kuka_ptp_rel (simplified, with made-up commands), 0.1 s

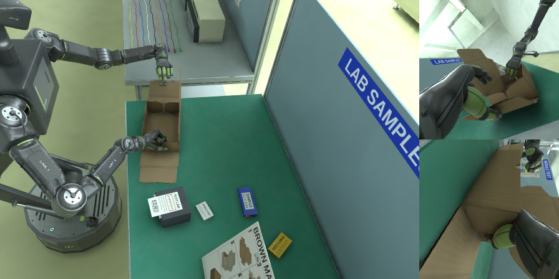R joints 52 46 -77 108 17 -33 -10, 542 -99 28, 77 -9 -63, 16 99 5, 0, tips 9 39 123, 24 50 126, 7 51 124, -10 43 56, -22 42 51. L joints 44 29 -9 50 114 -97 -86, 539 230 108, 8 -75 -66, -6 65 -75, 72, tips 15 -1 124, 24 -88 125, 6 -88 125, -10 -40 66, -22 -40 59. Torso joints 379. Base. Camera 531 -946 1117, 15 62 -77, 99 -12 10

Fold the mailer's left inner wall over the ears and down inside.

L: PTP_REL {A1 1.26, A2 -0.84, A3 -1.05, A4 2.12, A5 -0.47, A6 -0.27, A7 2.65}
L: GRIP(87.5)
L: SET_thumb({thumb_x 0.3, thumb_y 4.2, thumb_z -0.1})
L: SET_index({index_x 0.0, index_y -2.5, index_z 0.1})
L: SET_middle({middle_x 0.0, middle_y -3.0, middle_z 0.0})
